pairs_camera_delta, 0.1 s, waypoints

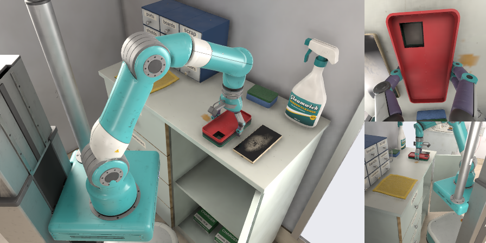R 144 13 893, 1 75 67, -69 -48 54, 73, tips 0 -45 123, 10 42 124, -10 43 123. Camera 1478, -1 -75 -66

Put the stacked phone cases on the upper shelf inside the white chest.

position x=+0 y=-5 z=-4 rotation rx=-0.1 ry=-0.4 rz=-0.2 grip=-15 thumb thumb_x=+0 thumb_y=+11 thumb_z=+0 index index_x=+0 index_y=-10 index_z=+0 middle middle_x=+0 middle_y=-8 middle_z=+0
